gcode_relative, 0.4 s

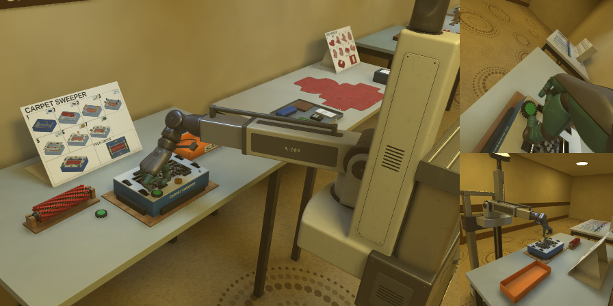R 623 246 93, 0 0 -100, -1 100 0, 24, tips 16 18 106, 16 77 105, 7 36 86, -8 31 78, -18 32 70. Base. Camera -285 1101 912, 52 -71 -48, -78 -62 8

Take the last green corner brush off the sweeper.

G91 G1 X0.5 Y-0.8 Z-26.3 A0.0 B0.0 C0.0 S23.9
